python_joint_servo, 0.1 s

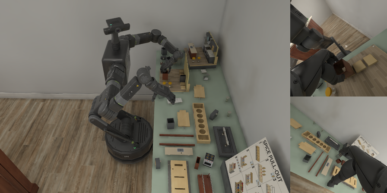R joints -44 88 91 107 92 -98 15, 336 -478 1222, 0 0 -100, 100 0 0, 96, tips 15 -12 123, 21 106 124, 4 106 125, -13 107 122, -28 104 102. L joints 82 39 -96 90 112 -102 -128, 374 206 901, 0 1 -100, 100 -1 0, 29, tips 14 -16 124, 15 -76 125, 6 -45 62, -10 -43 56, -22 -41 51. Torso joints 320. Base. Camera 305 -1383 2124, -6 72 -69, 100 5 -3
right.servo_j([-0.774, 1.532, 1.588, 1.871, 1.611, -1.708, 0.266])
right.gripper.move(0.096)
right.move_thumb(0.015, -0.012, 0.123)
right.move_index(0.021, 0.106, 0.124)
right.move_middle(0.004, 0.106, 0.125)
right.move_ring(-0.013, 0.107, 0.122)
right.move_little(-0.028, 0.104, 0.102)
left.servo_j([1.438, 0.675, -1.670, 1.572, 1.948, -1.785, -2.230])
left.gripper.move(0.029)
left.move_thumb(0.014, -0.016, 0.124)
left.move_index(0.015, -0.076, 0.125)
left.move_middle(0.006, -0.045, 0.062)
left.move_ring(-0.010, -0.043, 0.056)
left.move_little(-0.022, -0.041, 0.051)
torso.move(0.320)
base.move(0.000, 0.000, 0.000)

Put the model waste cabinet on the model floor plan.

left.servo_j([1.427, 0.672, -1.673, 1.564, 1.937, -1.777, -2.238])
left.gripper.move(0.013)
left.move_thumb(0.015, -0.033, 0.121)
left.move_index(0.016, -0.059, 0.122)
left.move_ring(-0.010, -0.044, 0.055)
left.move_little(-0.021, -0.041, 0.051)
